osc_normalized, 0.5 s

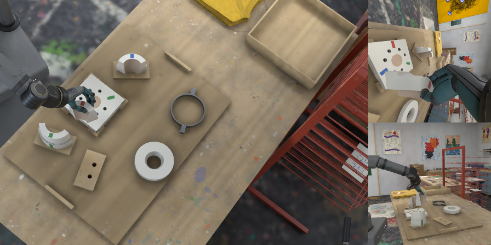R 442 189 201, 54 19 -82, -36 93 -2, 16, tips 12 26 104, 17 55 105, 3 54 105. Base. Camera 1016 -78 1847, -20 28 -94, 58 80 12

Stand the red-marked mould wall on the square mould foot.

[-0.208, 0.127, -0.007, -0.019, 0.011, 0.574, 0.98, 0.000, 0.000, 0.000, 0.000, 0.000, 0.000, 0.000, 0.000, 0.000, 0.000, 0.000, 0.000]
